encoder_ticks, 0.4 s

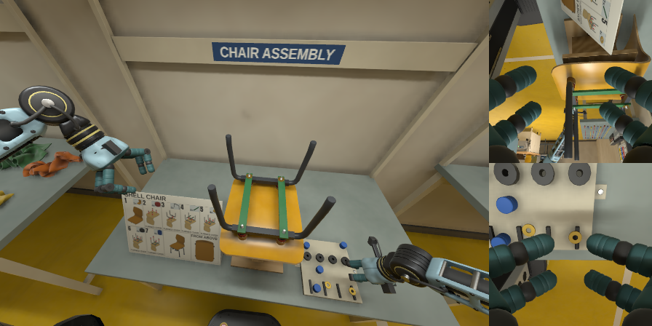R joints 68 89 -116 119 -125 45 -43, 304 -383 841, 11 0 -99, -3 -100 0, 23, tips 19 -20 109, 19 20 109, -19 20 109, -19 -20 109. L joints 82 85 -68 110 -60 94 21, 385 306 1167, -7 -45 -89, 99 -16 0, 54, tips 19 35 117, 19 -35 118, -19 -35 118, -19 35 118. Torso joints 800. Base. Camera 134 7 1505, 72 6 -69, 8 -100 0
2818,3063,733,3406,625,2564,1555,23,19,-20,109,19,20,109,-19,20,109,-19,-20,109,2977,3016,1276,3303,1367,3122,2282,54,19,35,117,19,-35,118,-19,-35,118,-19,35,118,800,0,0,2048

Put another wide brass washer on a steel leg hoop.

2737,2934,669,3253,515,2425,1734,23,19,-20,109,19,20,109,-19,19,109,-19,-19,109,2977,3017,1276,3304,1367,3121,2281,54,19,34,117,19,-35,118,-19,-35,118,-19,36,117,801,0,0,2048
